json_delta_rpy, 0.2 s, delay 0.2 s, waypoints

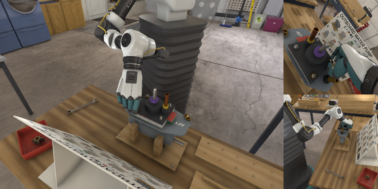R 417 -460 190, -1 -1 -100, 85 -53 0, 5, tips 17 32 106, 18 61 107, 7 43 72, -10 40 64, -21 39 58. Base. Camera 780 -631 562, -70 38 -61, 47 88 1

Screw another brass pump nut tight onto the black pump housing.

{"arm": {"position": {"x": 1.4, "y": 1.1, "z": 1.2}, "rotation": {"roll": 0.2, "pitch": -0.3, "yaw": 7.9}, "grip": 0.00, "thumb": {"thumb_x": 1.1, "thumb_y": 10.4, "thumb_z": -4.8}, "index": {"index_x": 2.1, "index_y": -10.5, "index_z": -4.3}, "middle": {"middle_x": 0.0, "middle_y": 0.0, "middle_z": -1.1}, "ring": {"ring_x": 0.0, "ring_y": 0.0, "ring_z": -1.0}, "little": {"little_x": 0.8, "little_y": -0.5, "little_z": -1.0}}, "base": {"forward": 0.0, "left": 0.1, "turn_left": 0.0}}
